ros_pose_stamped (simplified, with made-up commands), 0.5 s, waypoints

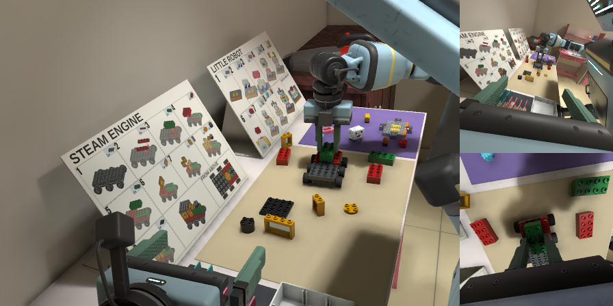R 495 -334 68, -1 0 -100, -99 -16 1, 30. L 416 306 266, 18 -96 -23, -98 -19 0, 110. Base. Camera 182 586 577, 49 -73 -47, -85 -51 -10
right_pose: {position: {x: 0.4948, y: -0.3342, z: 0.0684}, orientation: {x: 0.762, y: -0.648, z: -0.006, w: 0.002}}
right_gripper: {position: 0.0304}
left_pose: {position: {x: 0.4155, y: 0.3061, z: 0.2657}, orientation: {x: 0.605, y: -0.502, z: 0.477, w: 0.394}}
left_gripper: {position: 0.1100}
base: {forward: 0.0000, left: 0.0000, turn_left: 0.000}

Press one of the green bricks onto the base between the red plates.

right_pose: {position: {x: 0.4953, y: -0.3381, z: 0.0465}, orientation: {x: 0.762, y: -0.648, z: -0.009, w: 0.001}}
right_gripper: {position: 0.0204}
left_pose: {position: {x: 0.4156, y: 0.3060, z: 0.2658}, orientation: {x: 0.605, y: -0.502, z: 0.477, w: 0.394}}
base: {forward: -0.0001, left: 0.0000, turn_left: 0.000}
